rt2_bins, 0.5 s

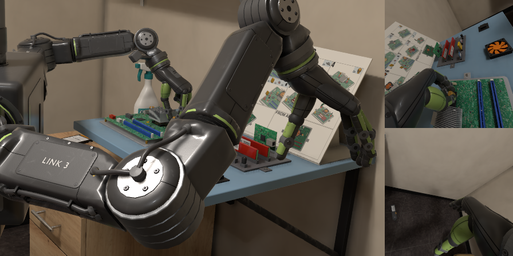R 538 -241 994, 0 0 -100, 100 0 0, 96, tips 15 -12 123, 21 106 124, 4 106 125, -13 107 122, -28 104 102. L 406 507 832, 0 -1 -100, -88 48 -1, 4, tips 18 -38 124, 25 -57 126, 6 -55 124, -10 -43 56, -22 -42 51. Base. Camera 232 -997 1253, 14 95 -28, 99 -13 7

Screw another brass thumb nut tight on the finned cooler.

0 128 128 128 128 128 128 0 128 128 128 128 128 128 128 128 128 128 128 128 128 128 128 129 126 132 128 131 141 224 136 150 136 131 113 133 128 118 132 128 128 128 128 128 128 128 128 128
